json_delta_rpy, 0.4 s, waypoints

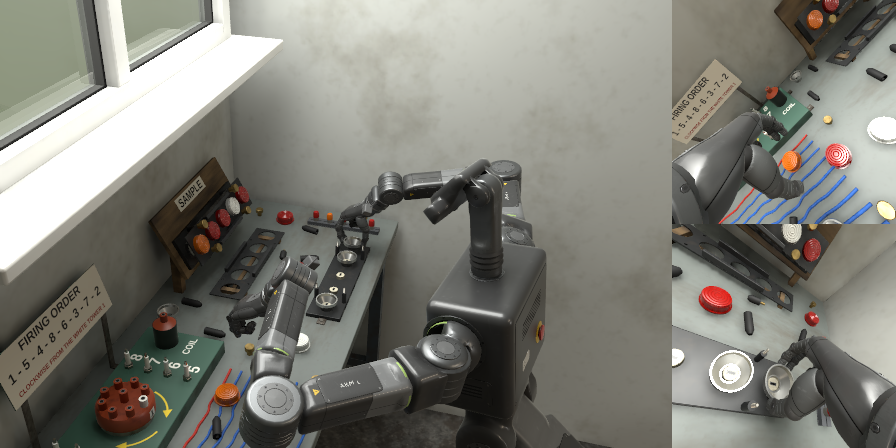R 542 -410 48, 0 0 -100, 100 -3 0, 49, tips 15 11 125, 24 75 125, 6 75 125, -10 42 56, -22 41 51. L 468 200 155, 0 0 -100, -100 0 0, 74, tips 15 -2 124, 24 -91 125, 6 -91 125, -10 -40 66, -21 -39 59. Base. Camera -215 1169 1132, 39 -77 -51, -88 -47 2

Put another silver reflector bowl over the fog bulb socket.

{"right": {"position": {"x": -0.5, "y": -0.2, "z": -8.4}, "grip": 0.36, "thumb": {"thumb_x": 1.5, "thumb_y": 19.2, "thumb_z": -2.1}, "index": {"index_x": -1.2, "index_y": -10.1, "index_z": -1.7}, "middle": {"middle_x": -0.2, "middle_y": -8.9, "middle_z": -2.1}, "ring": {"ring_x": 0.2, "ring_y": -0.1, "ring_z": 0.5}, "little": {"little_x": 0.5, "little_y": 0.0, "little_z": -0.2}}, "left": {"position": {"x": -0.3, "y": 0.2, "z": 0.1}, "rotation": {"roll": -0.1, "pitch": 0.0, "yaw": 0.0}, "thumb": {"thumb_x": 0.1, "thumb_y": -0.1, "thumb_z": 0.0}, "index": {"index_x": 0.0, "index_y": -0.2, "index_z": 0.0}, "middle": {"middle_x": -0.1, "middle_y": 0.2, "middle_z": 0.0}, "ring": {"ring_x": 0.0, "ring_y": -0.1, "ring_z": 0.1}, "little": {"little_x": 0.0, "little_y": -0.5, "little_z": -0.3}}}
